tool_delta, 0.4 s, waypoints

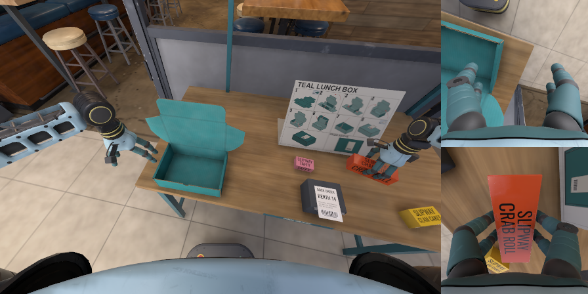R 594 559 298, 0 100 -1, 50 0 87, 50, tips 19 -32 130, 19 34 131, -19 35 131, -19 -32 131. L -302 479 298, 0 100 0, -100 0 -10, 112, tips 19 66 131, 19 -66 131, -19 -66 131, -19 66 131. Base. Head 0 54. Camera 1431, 0 81 58, 100 0 0

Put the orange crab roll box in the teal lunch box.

R596400425499500492485t500507499i500486498m500488498r500513497 L500500500500500500499t500500500i500500500m500500500r500500500 B500500500
